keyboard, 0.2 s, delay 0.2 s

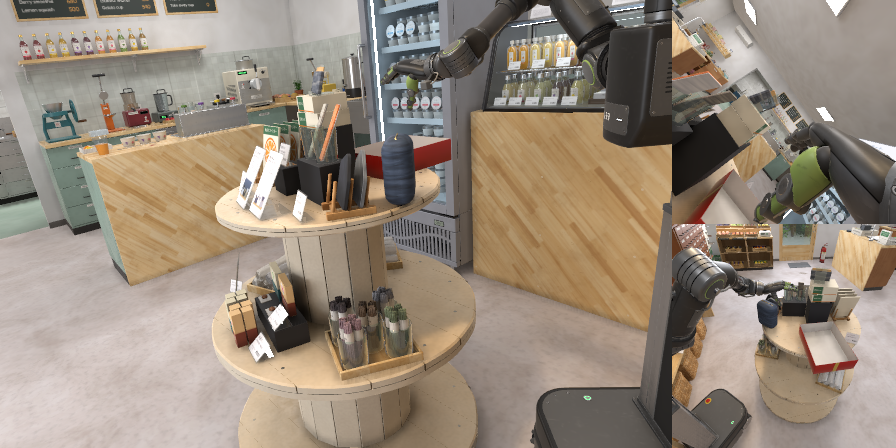R 154 95 1250, -30 74 60, -53 -65 54, 83, tips 16 -2 113, 25 100 110, 7 102 114, -11 102 110, -29 98 91. Camera 1230, -4 34 94, 99 12 0

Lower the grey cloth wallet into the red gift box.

> a4 r4 s19 k6 q2 l1
